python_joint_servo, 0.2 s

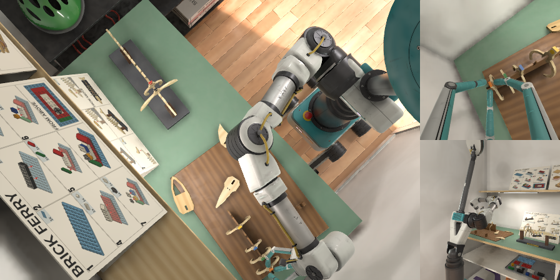R joints 133 -6 -95 76 -98 87 59, 654 207 124, 54 -6 -84, -78 -42 -47, 20, tips 0 -16 200, 14 8 199, -14 8 199. Torso joints 130. Base. Camera 624 -103 1468, -8 -9 -99, -73 68 0
arm.servo_j([2.313, -0.107, -1.665, 1.334, -1.715, 1.522, 1.022])
arm.gripper.move(0.020)
arm.move_thumb(0.000, -0.016, 0.200)
arm.move_index(0.014, 0.008, 0.199)
arm.move_middle(-0.014, 0.008, 0.199)
torso.move(0.130)
base.move(0.000, 0.000, 0.000)

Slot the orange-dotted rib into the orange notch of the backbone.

arm.servo_j([2.307, -0.107, -1.669, 1.339, -1.720, 1.517, 1.028])
arm.gripper.move(0.010)
arm.move_thumb(0.000, -0.011, 0.200)
arm.move_index(0.011, 0.005, 0.199)
arm.move_middle(-0.011, 0.006, 0.199)
